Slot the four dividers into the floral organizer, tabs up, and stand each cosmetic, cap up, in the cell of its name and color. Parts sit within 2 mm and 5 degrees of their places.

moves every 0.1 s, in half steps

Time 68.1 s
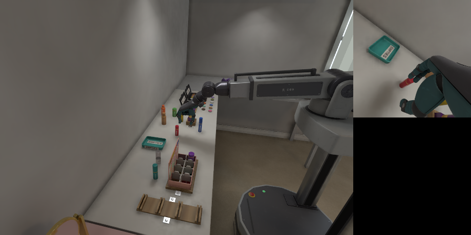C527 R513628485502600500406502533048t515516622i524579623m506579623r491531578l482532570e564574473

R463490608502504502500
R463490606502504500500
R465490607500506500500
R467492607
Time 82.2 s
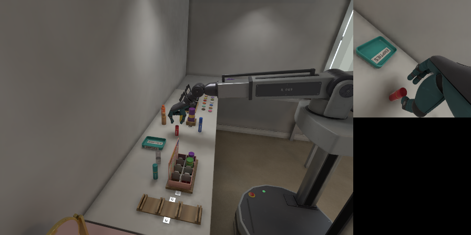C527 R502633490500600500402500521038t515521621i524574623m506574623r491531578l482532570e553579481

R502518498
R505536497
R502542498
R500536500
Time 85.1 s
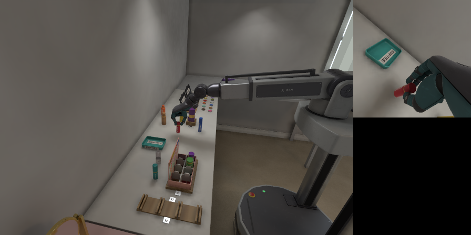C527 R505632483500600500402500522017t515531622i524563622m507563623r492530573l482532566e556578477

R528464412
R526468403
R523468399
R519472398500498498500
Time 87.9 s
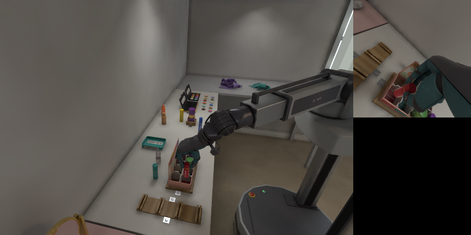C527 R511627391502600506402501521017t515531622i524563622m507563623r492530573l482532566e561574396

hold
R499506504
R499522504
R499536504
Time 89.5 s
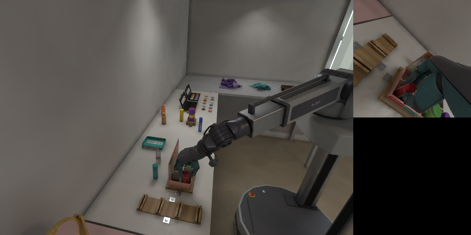C527 R511640391502600506402501522021t515529622i524565622m507565623r492530574l482532566e560584396

Ri500503500m500504500r500501502l500500502
Rr499501503l500501502
Rt500499500l500501502
Ri500501501r500500502l500501502
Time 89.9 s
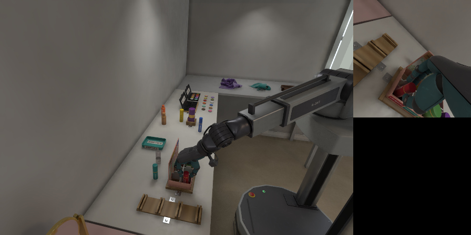C527 R511640391502600506402501522026t515527622i524568622m507569623r491531577l482532568e560584396

Rr500500501
hold
Rl500500501
Rl500500501
R498484502
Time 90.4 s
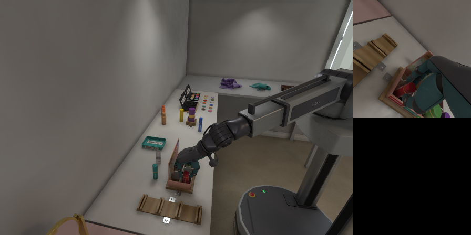C527 R511640391502600506402501522027t515527622i524568623m507569623r491531578l482532569e560584396

R498458502l500500501
R495430505498500500500t500497500i500503500m500502500
R486408509t500494500i500506500m500505500
R463408516496500501500
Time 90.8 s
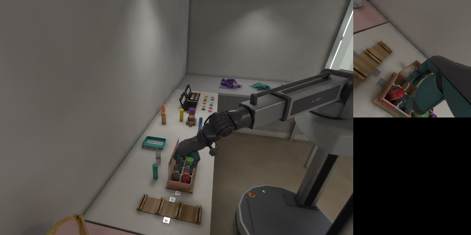C527 R510626392502600506402501521032t515524622i524571623m507571623r491531578l482532570e559573397

R435422526
R410450535496500501500
R397482536496500501500
R399518536
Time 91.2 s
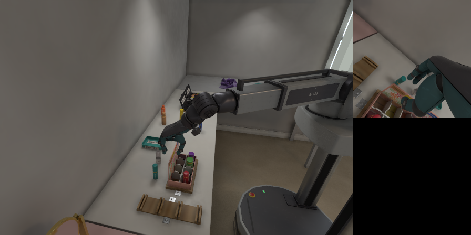C527 R493615397502600502402501521038t515521622i524574623m507574623r491531578l481532570e544563402

R408552534497500503500
R431570525497500503500
R460574515497500503500
R484558509
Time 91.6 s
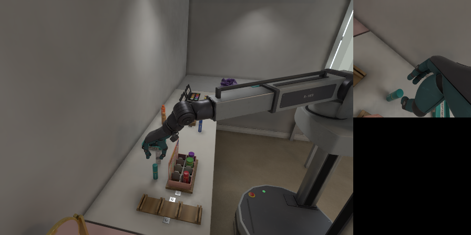C527 R478628402501600501402500521038t515521622i524574623m507574623r491531578l481532570e530574406

R497530505
hold
hold
hold
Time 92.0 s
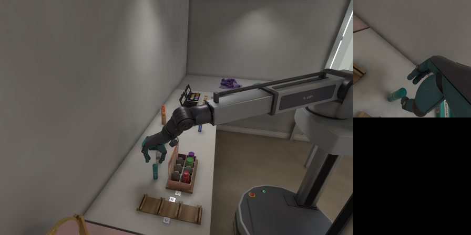C527 R478631402500600500402500521038t515521622i524574623m507574623r491531578l481532570e530578407

hold
R502516498498500500500
R505532497
R504540499
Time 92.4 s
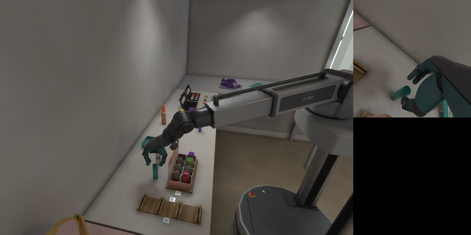C527 R479636402500600500402500521038t515521622i524574623m507574623r491531578l481532570e530580407

R502536500
R500522502
R500508502
hold
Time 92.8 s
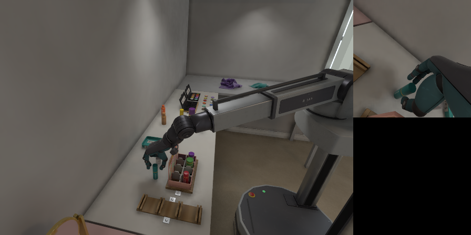C527 R479640401500600500402500521038t515521622i524574623m507574623r491531578l481532570e530585407

Rt500504500i499492500m500496500
Rt500508500i499491500m500493500
Rt500511500i500490499m500490500
Rt500504500i500494499m500495500
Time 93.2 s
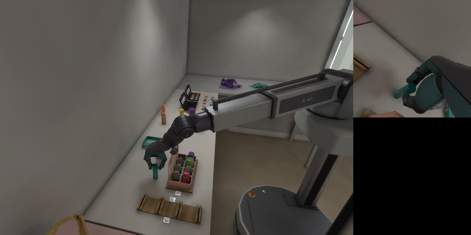C527 R479640401500600500402500521021t515529622i524565623m507566623r491531578l481532570e530585407

Rt500504500m500495500
Rt500500499m500499500
Rt500502499i500499500m500498499r500499498l501500499
Rt500502499r500499497l501500498
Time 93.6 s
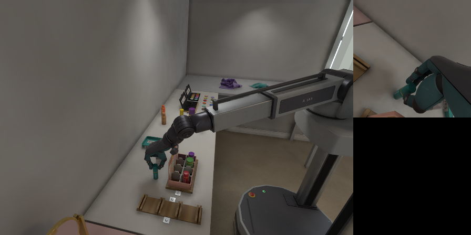C527 R479640401500600500402500521018t515530621i524563623m507564623r491531577l482532569e530585407

R500492502r500499496l501499497
R500482502i500499500
R500476502r500500497
R500474502
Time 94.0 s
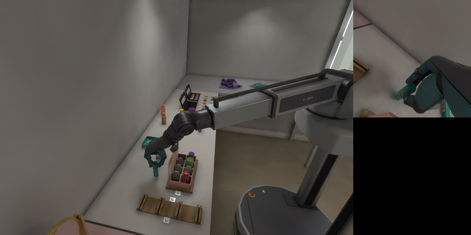C527 R479636402500600500402500521018t515530621i524562623m507564622r492530574l482531566e530582407

R500480502
hold
R500496502
hold
hold
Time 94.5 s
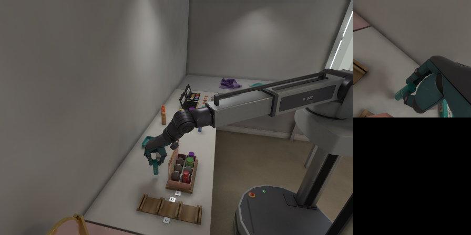C527 R479634401500600500402500521018t515530621i524562623m507564622r492530574l482531566e530580407

R499476485498500502500
R501450467495500503500
R511440443495500503500
R521446425495500503500
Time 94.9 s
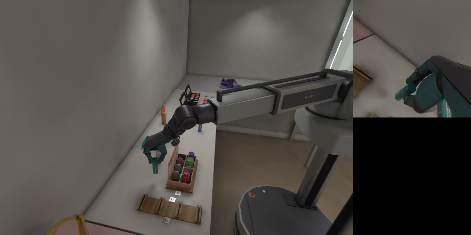C527 R480626395498600497402499521018t515530621i524562623m507564622r492530574l482531566e532573402

R543454422i500499500
R562464434496500501500
R583472468496500501500
R593480505498500502500
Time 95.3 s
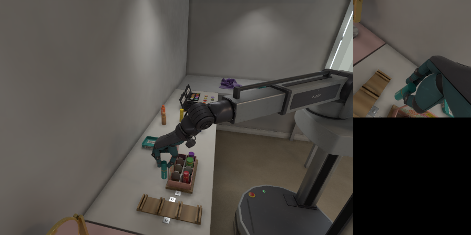C527 R492618382497600495402498522018t515530621i524562623m507564622r492530574l482531566e544567392

R591486541498500502500
R582494564
R566508579
R551524581
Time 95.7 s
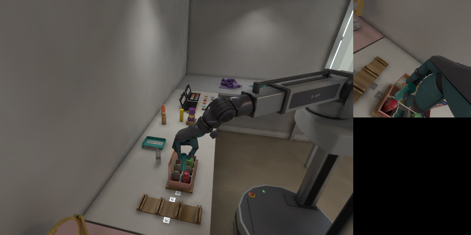C527 R509617393496600494402497522018t515530621i524562623m507564622r492530574l482531566e562566403

R529542562
R512548536
R502534517
hold
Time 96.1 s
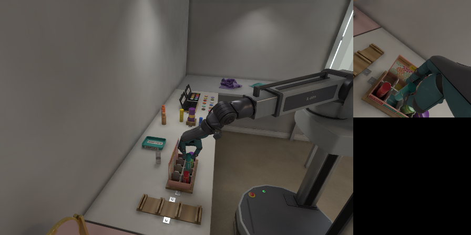C527 R513625402496600494402498522018t515530621i524562623m507564622r492530574l482531566e567573411

hold
hold
R500514502498500500500
R500532502
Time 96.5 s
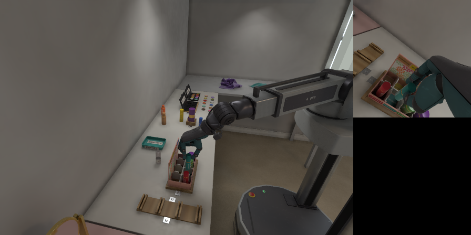C527 R513626402496600494402498522018t515530621i524562623m507564622r492530574l482531566e567573411

R499544504498500500500
R500546502
R500542502
R500530502
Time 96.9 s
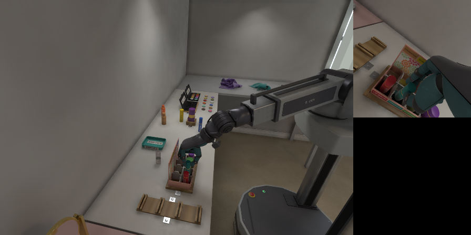C527 R514635402496600493402498522018t515530621i524562623m507564622r492530574l482531566e566581411

R500516502
Rm500499500l501500500
Rt500501500m500499500l501500500
Rt500499500i500501500m500501500r500500501l500500501
Rr500500501l500500501
Rt500499500i500502500m500502500r500500499l500500501
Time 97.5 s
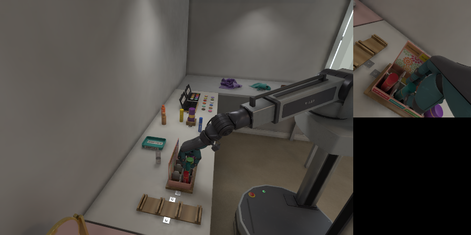C527 R514637402496600493402498522019t515529621i524563623m507564623r492530575l482531567e566583411

Rt500498500r500500499l500500499
Rt500496500i500505500m500504500r500500501l500501501
Rt500497500i500506500r500500502l500501502
Ri500504500r500501503
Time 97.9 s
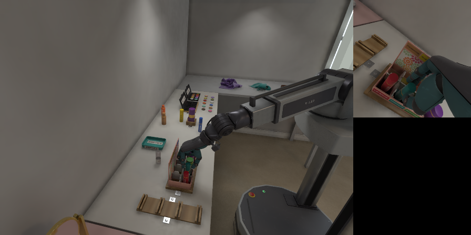C527 R514637402496600493402498522027t515526621i524568624m507568623r492531576l482532568e566583411

Rl501501502
Rl501501502
Rr500500501
Rl500500502
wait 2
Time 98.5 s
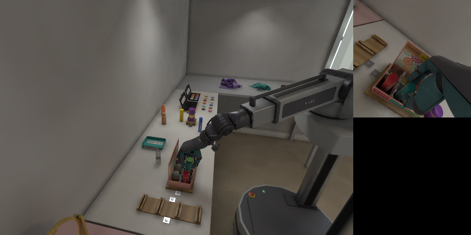C527 R514637402496600493402498522028t515526621i524569623m507569623r492531578l482532570e566583411

R500476502
R500454508500504500500t500498501i500502500m500502501
R507450530498514500500t500495501i500506500m500506501
R513460558498526500500m500506500
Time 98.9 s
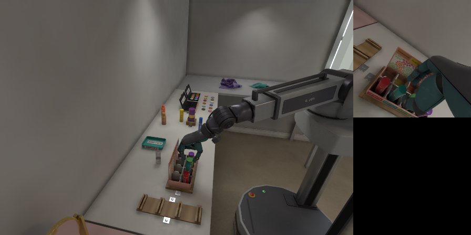C527 R515629406496600492404498528034t515523622i524572623m507572623r492531578l482532570e567577412

R515472586500534500500
R515482604500536500500
R511488613500534500500
R507494614500534500500
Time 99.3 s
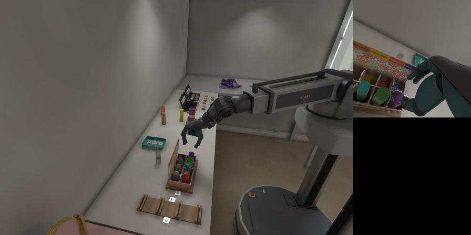C527 R517625427494600493414498551039t515521622i524575623m507575623r492531578l482532570e570573423

R498498615500534498500
R492500615500534498500
R484502615500534500500
R476502615500536500500
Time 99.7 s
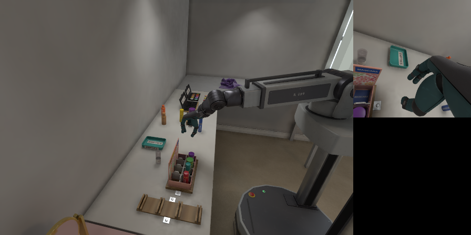C527 R515625450493600493429499570039t515521622i524575623m507575623r492531578l482532570e567572437

R470504614500536500500
R464504611502534500500
R458504609502534500500
R453502606502534500500
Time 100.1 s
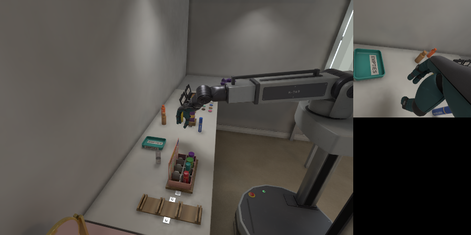C527 R507626473491600495449500586039t515521622i524575623m507575623r492531578l482532570e556573451

R449502605500534500500
R448502603500532500500
R446502602500532500500
R446500602502532500500
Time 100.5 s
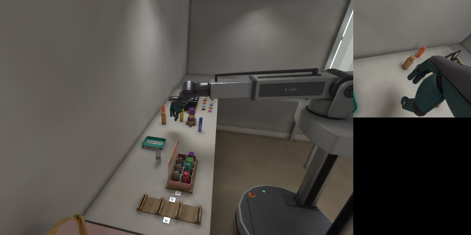C527 R496626494491600497470500595039t515521622i524575623m507575623r492531578l482532570e539573465

R446500602502532500500
R444502600502532500500
R444504600500532500500
R449506597500534500500
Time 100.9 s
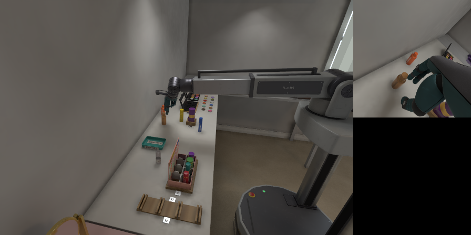C527 R484626515490600499493501600039t515521622i524575623m507575623r492531578l482532570e521574481

R462510575500530500500
R476514550502526500500
R491512522
hold
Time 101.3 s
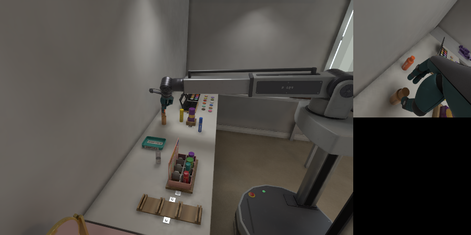C527 R480629524490600501508500600039t515521622i524575623m507575623r492531578l482532570e511576489

R500500502500500502500
hold
R500498500500500500500
R500502500
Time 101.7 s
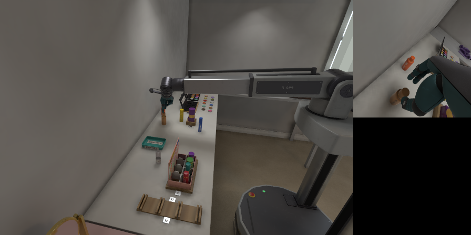C527 R480629524490599501508500600039t515521622i524575623m507575623r492531578l482532570e511576490

R502516500
R504532499
R502538498
R500534500
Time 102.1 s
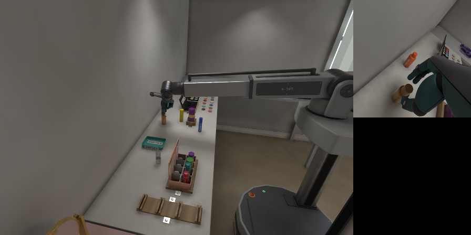C527 R480635524490599501508500600039t515521622i524575623m507575623r492531578l482532570e511581489

R500520502
hold
R500500500
R500500500t500506500i500494500m500497500
Rt500507500i500493500m500493500
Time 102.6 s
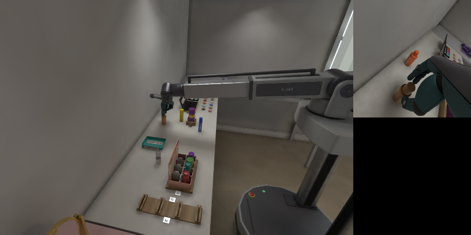C527 R480637524490599501508500600034t515524622i524572623m507573623r492531578l482532570e511583489

Rt500507500i500493500m500490500
Rt500506500i500493500m500495500
Rt500505500m500495500
Rt500503499m499499500r500500499
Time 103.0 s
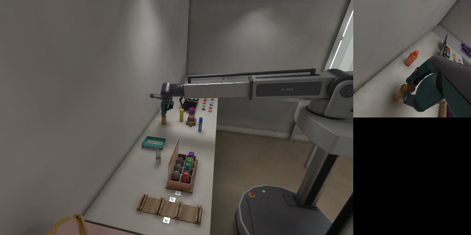C527 R480637524490599501508500600019t515531622i524564623m507565623r492531578l482532570e511583489

Rt500503499i500497500m499498500r500499497l501500498
Rt500503499i499497500m500498500r500499496l501500497
R500494500r500499496
R500484500t501503499r500499497l501500498
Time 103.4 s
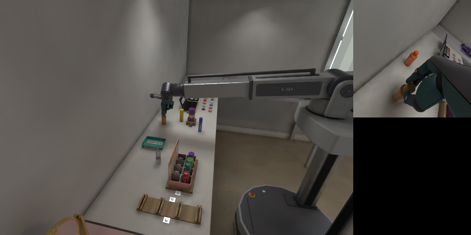C527 R480636523490599501508500600017t515531622i523563623m507564623r492531575l482532567e511583489

R500474502i500498500
R500472502r500500498
R502480500
R500490500
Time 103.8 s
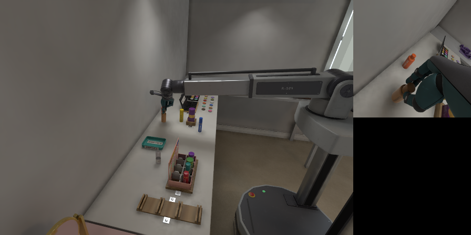C527 R481631523490599501508500600017t515531622i524563623m507564623r492530574l483532566e511579489

hold
hold
hold
hold
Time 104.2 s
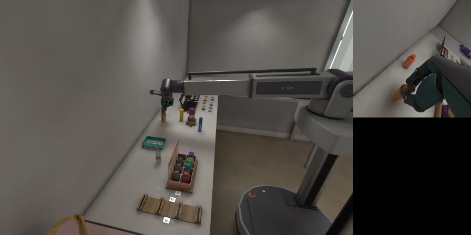C527 R480631524490599501508500600017t515531622i524563623m507564623r492530574l483532566e511578489

hold
R502500500
hold
hold
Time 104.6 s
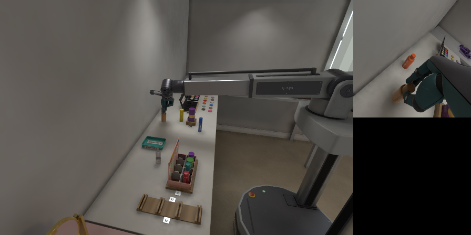C527 R481631523490599501508500600017t515531622i524563623m507564623r492530574l483532566e511578489

hold
R508486473500504500500
R517476442500506500500
R527472416500506500500
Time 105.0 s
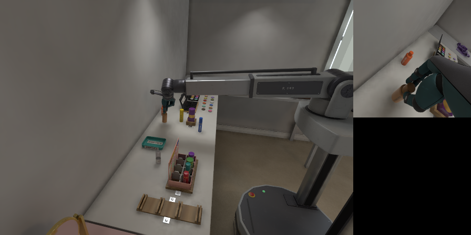C527 R483628516489599501511500599017t515531622i524563623m507564623r492530574l483532566e513576484

R535478403500506498500
R540482398500504498500
R542484397500504500500
R544484397
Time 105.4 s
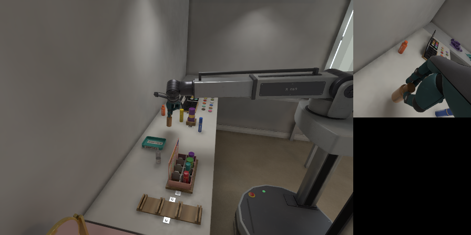C527 R492624494489599503514499599017t515531622i524563623m507564623r492530574l483532566e520573465

R544484397498504500500
R546484400
R544484397498504498500
R544482397
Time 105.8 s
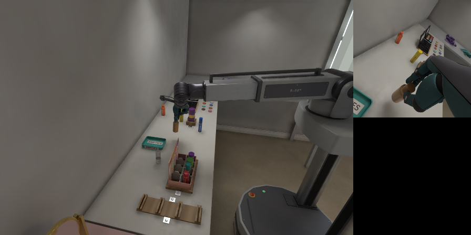C527 R502621473490599503517499599017t515531622i524563623m507564623r492530574l483532566e530570447

R542480399498502500500
R540478398498502500500
R536478397
R529478394498502498500
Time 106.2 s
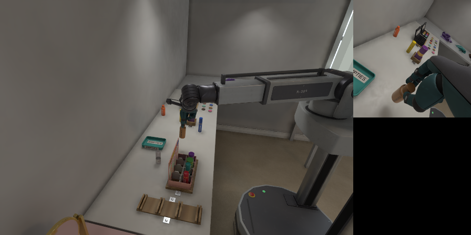C527 R510616452490599503518499598017t515531622i524563623m507564623r492530574l483532566e538566429

R519476391498504498500
R509478391
R498480391498502500500
R488484391
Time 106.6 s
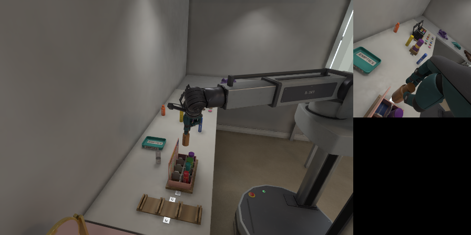C527 R512612428490599503520499598017t515531622i524563623m507564623r492530574l483532566e539562409

R480488391498502500500
R469496392m499498499
R463504395
R459520400
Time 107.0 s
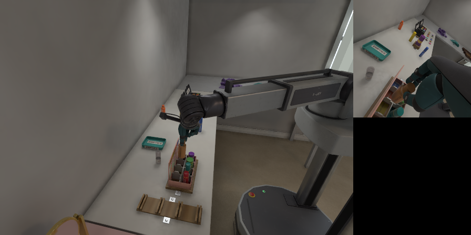C527 R506612406490599503521499598017t515531622i524563623m506563623r492530574l483532566e533561389

R459534409
R470548436500502500500
R482554463
R491536486
